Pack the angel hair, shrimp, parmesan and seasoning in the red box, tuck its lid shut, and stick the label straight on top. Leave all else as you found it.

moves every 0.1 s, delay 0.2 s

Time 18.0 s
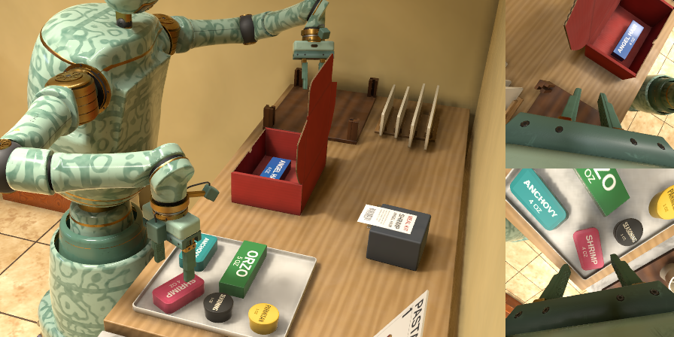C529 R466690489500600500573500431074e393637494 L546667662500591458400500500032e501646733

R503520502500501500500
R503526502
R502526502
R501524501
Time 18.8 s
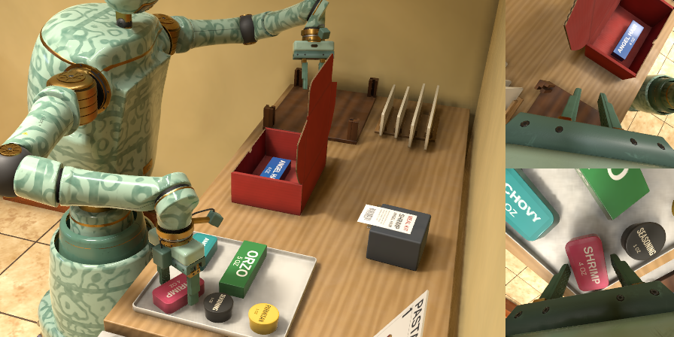C529 R467705489500600500572500430074e396639493 L546667662500591458400500500032e501646733

R499499501500501500460
R500499501500501500460
R500499500500500500460
R500499500500499500490
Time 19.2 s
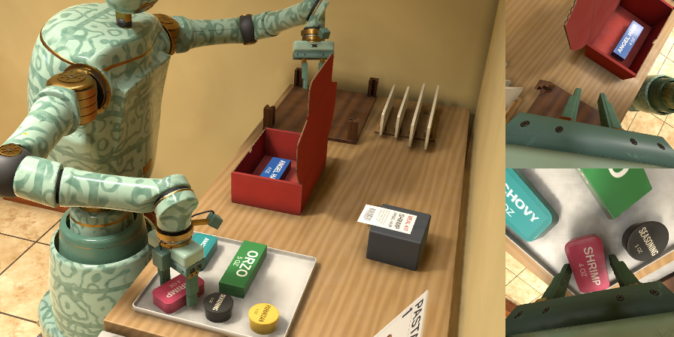C529 R467706489500600500571500430056e395639493 L546667662500591458400500500032e501646733

R499497500500500500490
R499485500500500500490
R500473500
R500467500
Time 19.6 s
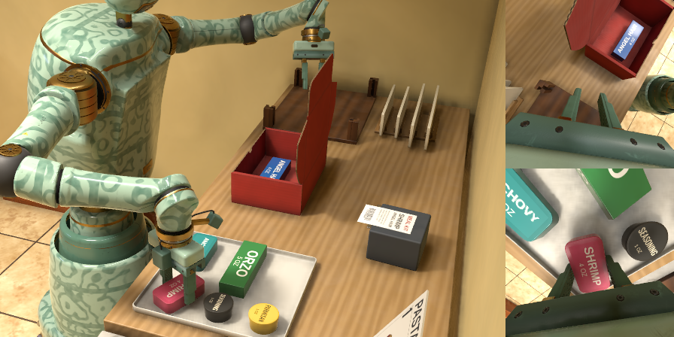C529 R467705489500600500571500430055e396639493 L546667662500591458400500500032e501646733

R499469500
R499480500
hold
hold
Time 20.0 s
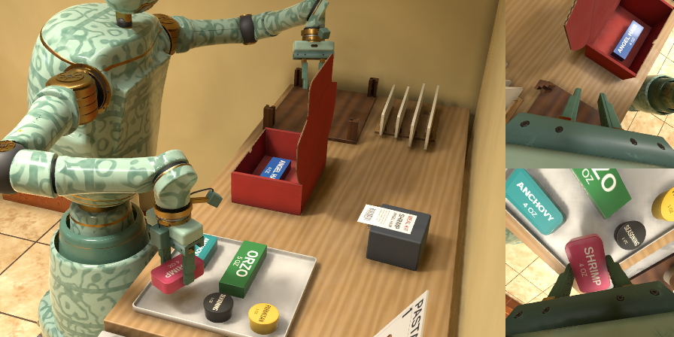C529 R467692489500600500571500430055e394637493 L546667662500591458400500500032e501646733

hold
R506497515500499500500
R513494531500497500500
R519492542500495500500
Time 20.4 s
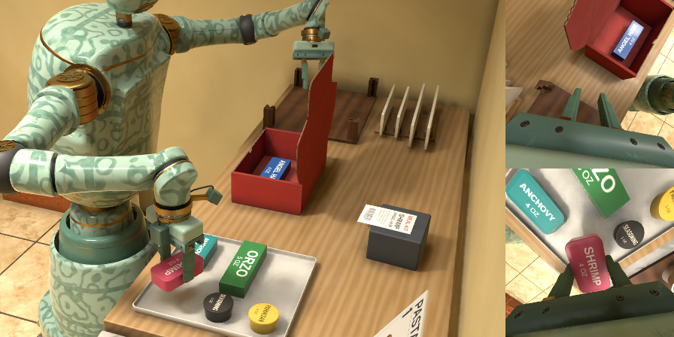C529 R467692490500600500571500430055e395637493 L546667661500591458400500500032e501646733

R521492548501494500500e526494498
R521492550501494500500
R522491551500494500500
R522491551500494500500
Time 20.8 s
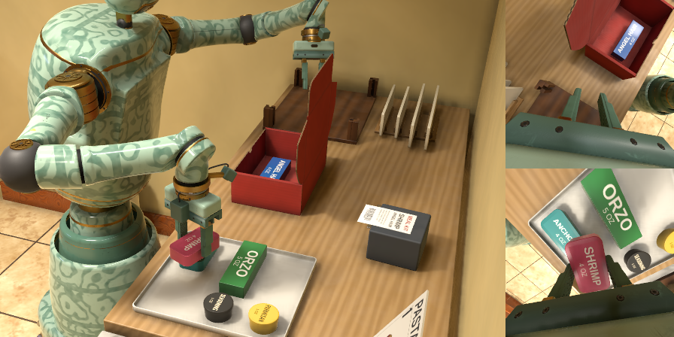C529 R475689508500600500576500435055e403636493 L546667662500591458400500499032e501646733

R522491551501494500500
R522491550501494500500
R522491551501494500500
R522491551500494499500
